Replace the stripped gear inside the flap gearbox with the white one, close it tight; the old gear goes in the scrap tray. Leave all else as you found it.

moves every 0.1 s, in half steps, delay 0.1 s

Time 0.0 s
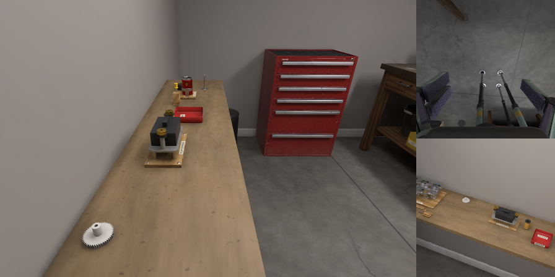C527 R594551251500600500492500600120e662522200

hold
Re490512495
Re475532487
Re465542486
Re471532489
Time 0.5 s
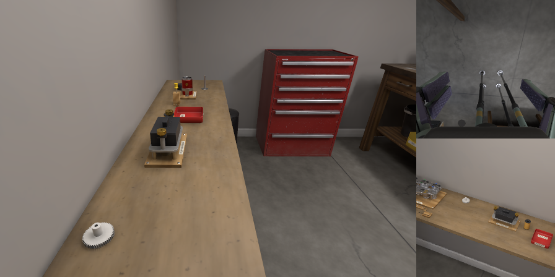C527 R594551251500600500492500600120e659525199

hold
hold
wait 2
B501499500
B503496499
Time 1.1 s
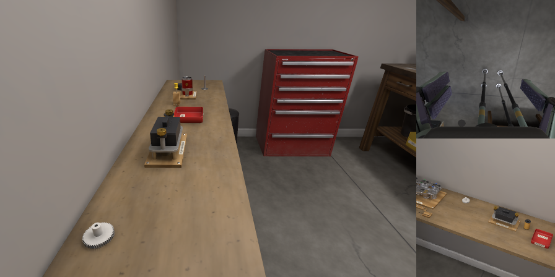C527 R594551251500600500492500600120e656529197

B507491499
B511486499
B513483498
B516479497
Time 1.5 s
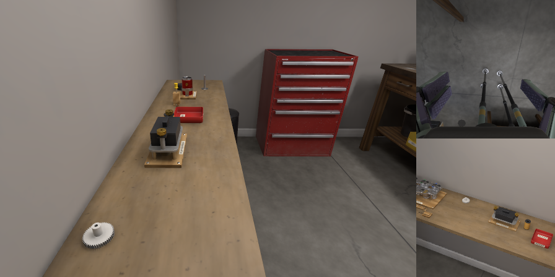C527 R591551254500600500492500600120e653529201

B519475497
B522472497
B524469496
B526466496
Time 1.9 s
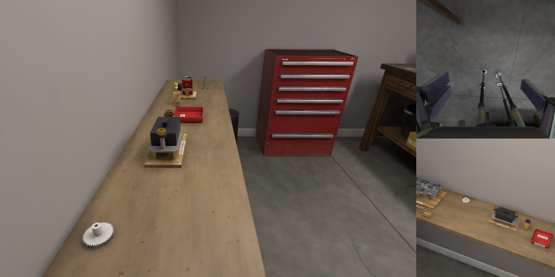C527 R582551265500600500493500600120e643529211

B528464496
B529462495
B531460495
B532458495
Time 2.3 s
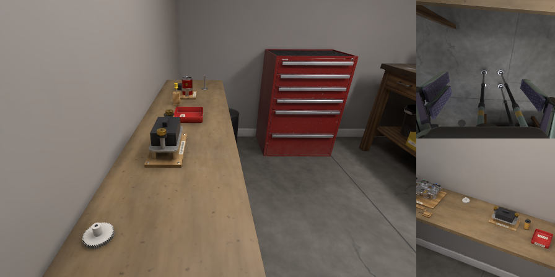C527 R569551282500600500494500600120e629529227

B533457495
B533456494
B533457494
B533457495
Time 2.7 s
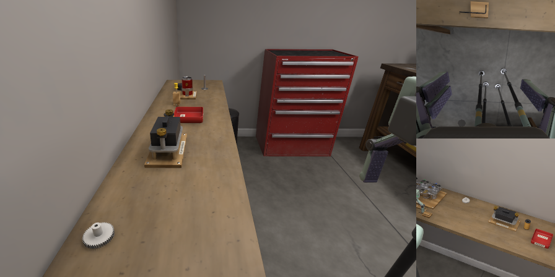C527 R553551302500600500496500600120e612529246

B533457495
B532458495
B531460495
B530461495
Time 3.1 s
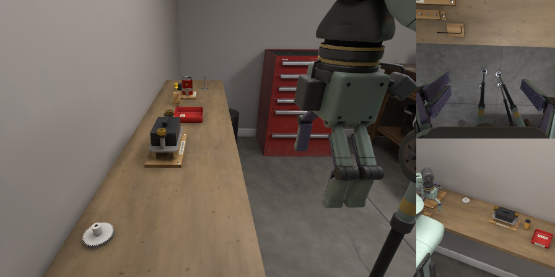C527 R537551323500600500498500600120e595529266

B529462496
B527465496
B525468496
B523471496
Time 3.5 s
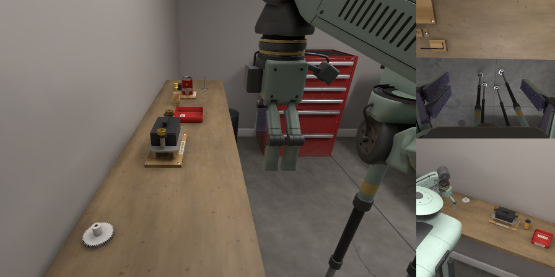C527 R524551341500600500499500600120e581529283

B520475497
B517478497
B513482498
B510486499
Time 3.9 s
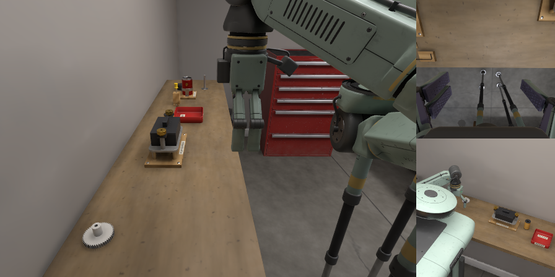C527 R513551355500600500500500600120e570529298

B508490499
B505494499
hold
hold
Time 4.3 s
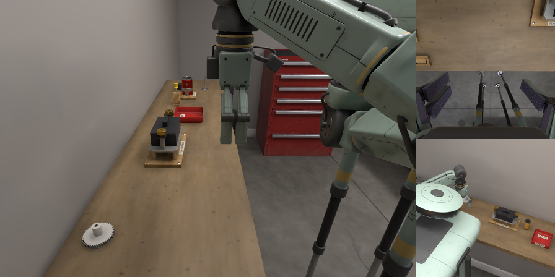C527 R510551359500600500500500600120e567529301

hold
hold
R498500502500504500460
R487502515500530500460e496480508
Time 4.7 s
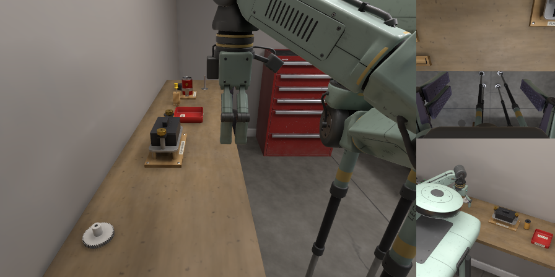C527 R511551359500600500500500600120e567529300

R474506529500560500460e487464519
R462508542500586500460e455482520
R454510548500602500460e433498522
R453510551500608500460e429502524
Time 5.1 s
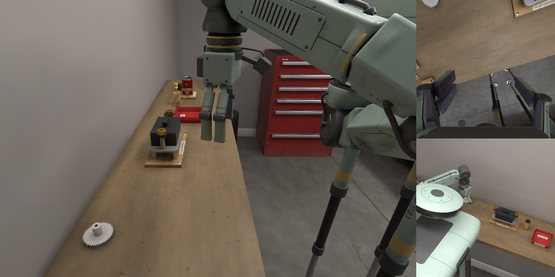C527 R505552365500600500541500591100e562525304

R453508553500610502460e429504528
R451510555500612502460e430506532
R451510553500610502466e432508534
R451510553502612500500e436506535
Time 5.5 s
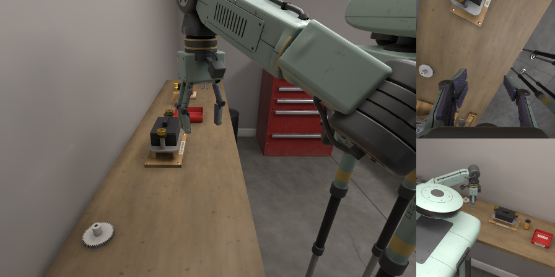C527 R495554376500600499595500532064e546526310

R453510553502610500500e442504537
R453510553500610502500e438512541
R453510553500612502500e444506543
R451510553500612502500e446508545
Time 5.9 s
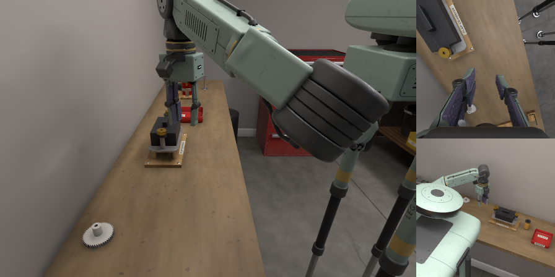C527 R484556388501600500587499451039e532527319

R453510553502610502500e454500546
R453512553502612502500e452510547
R456514546500608502500e460508542
R472526530500596502500e477506525
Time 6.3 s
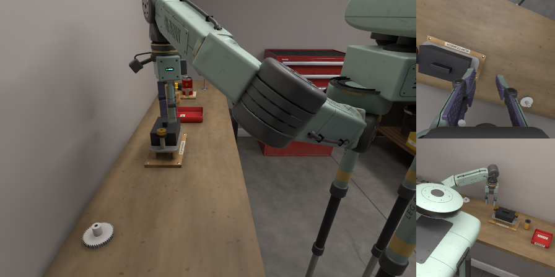C527 R474559399500600500522500402039e521529329

R489532513500576502500e490516505
R498522502500542500500e496518496
R500506500502512500500
R500500500
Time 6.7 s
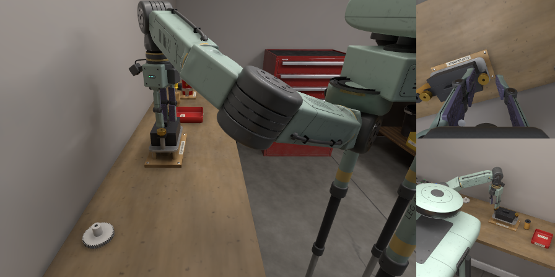C527 R470564403500600499467500406039e517531332

hold
R498502500500506500500
R492510504500532500500
R487518511500560500500e483522511
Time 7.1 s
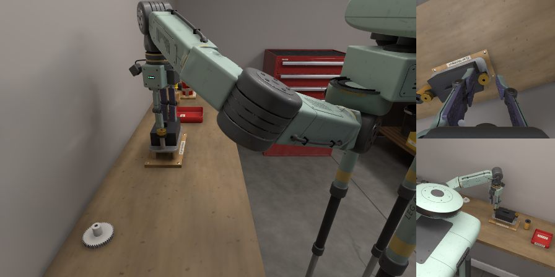C527 R470564403500600500465500406039e517532332

R485524513500566500500e487514511
R488526509500556502500e498498504
R494530504500532502500e502498498
R498532500e502506494
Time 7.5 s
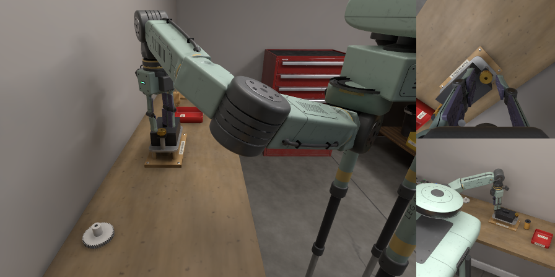C527 R467569406500600500428500430039e515535334

R498522500
R500508500500500500477
hold
hold
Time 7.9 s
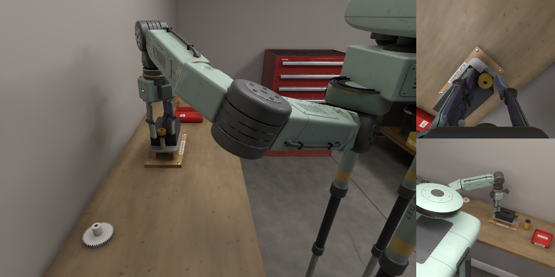C527 R467574406500600500425500434037e515536333

hold
hold
hold
hold
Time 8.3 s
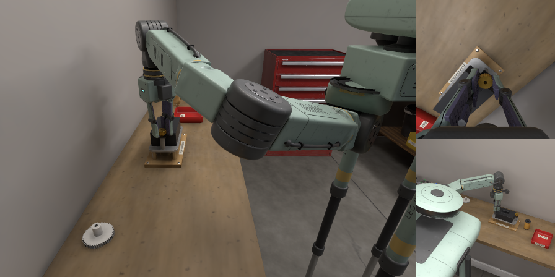C527 R466574406500600500425500434024e515536333

hold
hold
hold
R500498500500450500500
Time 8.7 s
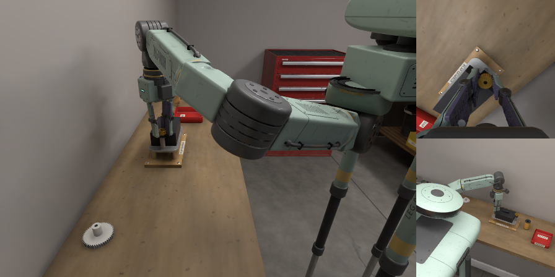C527 R466574406500600500425500434023e515536333

R500498500500400500500e510474499
R500498500500382500500e514466499
R500498500500382500500e514464501
R500498500500384500500e516464501
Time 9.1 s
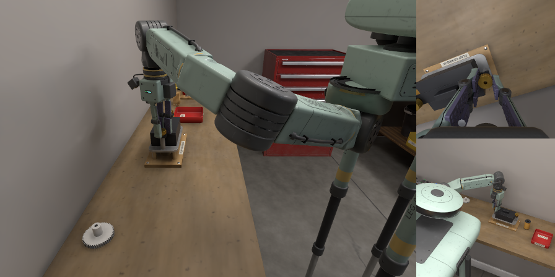C527 R466574406500600500485500401023e517530333

R500498502500382500500
R500498502500382500500e504492502
R500498502500384500500
R500498500500380500500e500500500
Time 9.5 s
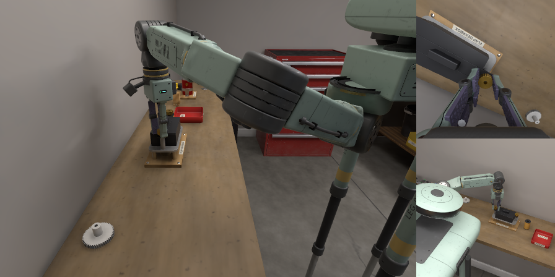C527 R467574406500600500559500419023e519526333

R500498502500382500500
R500498502500382500500e498504500
R498498502500384500500
R498498502500382500500e498504500
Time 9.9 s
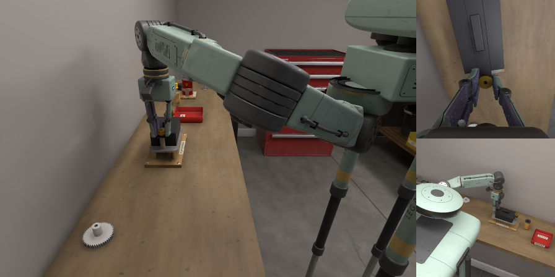C527 R467574406500600500600500496023e519526333

R498498500500382500500
R498498500500382500500e498504500
R498498500500382500500
R498498500500384500500e496506500
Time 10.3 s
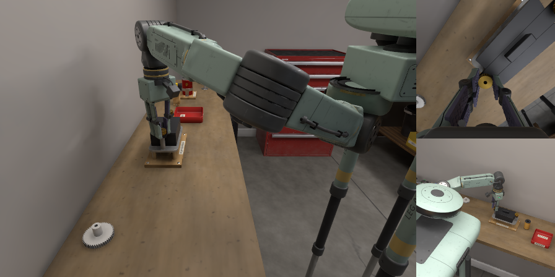C527 R467574406500600500566500576023e519526333

R498498500500380500500
R498498500500380500500e500500500
R498498500500382500500
R498498500500380500500e498502500
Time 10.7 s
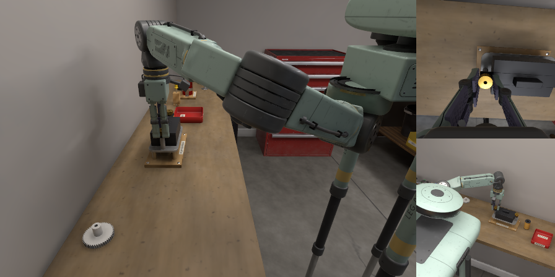C527 R467574406500600500483500599023e519526333

R498498500500380500500
R500498500498382500500e498504500
R500498500498382500500
R500498500500382500500
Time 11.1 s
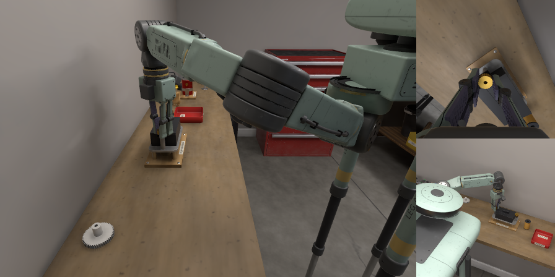C527 R467574406500600500412500548023e519526333

R500498500500388500500
R500498500500430500500
R500498500500476500500
hold
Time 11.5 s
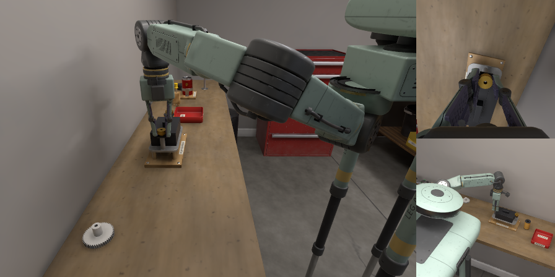C527 R466574406500600500403500477023e521522334

hold
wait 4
R500496500500550500510
R500496500500600500500e486532495
R500498498500614500500
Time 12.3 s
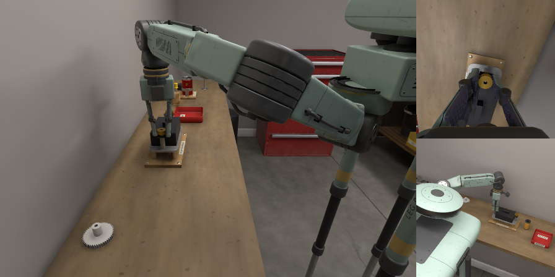C527 R466573406500600500400500490025e520524334

R500502500500618500500e486534497
R500502500500620500500
R500500500498618500500e486532501
R502500500498616500500
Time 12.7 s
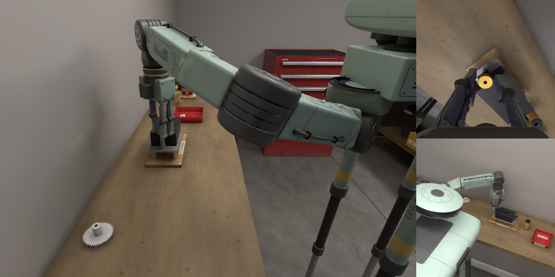C527 R466573406500600500430499571034e517531333

R500500502500620500500e494510502
R500502500500618500500e502496500
R500500498500618500500e500498500
R500500500500618500500e502494500
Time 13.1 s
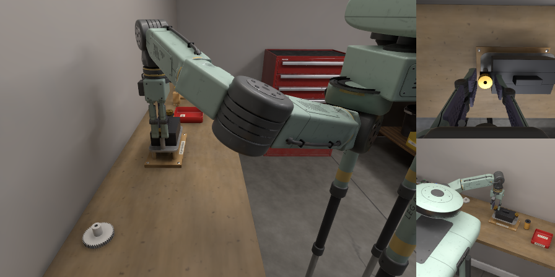C527 R467573406500600500511500599034e515534333

R500500500500618500500e498502502
R500500500500620500500e502496500
R500500500500618500500e500498500
R500500500500616500500e496508500
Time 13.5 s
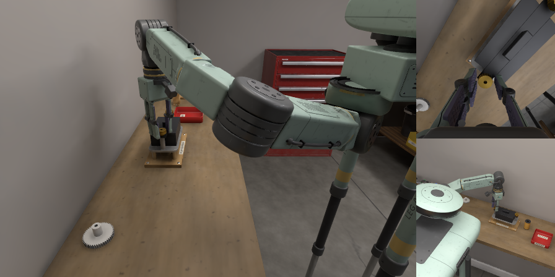C527 R467573406500600500585500553034e515534333

R500500500500618500500e500500500
R500500500500618500500e500500500
R500500500500618502500e504492500
R500500500500616500500e502498500
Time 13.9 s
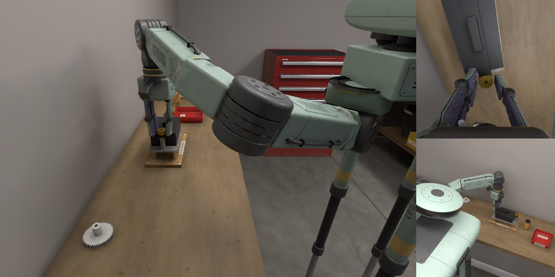C527 R467573406500600500595500468034e515535333

R500500500500620500500e498504500
R500500500500618500500e500498500
R500500500500618500500e498504500
R500500500500616500500e502500498
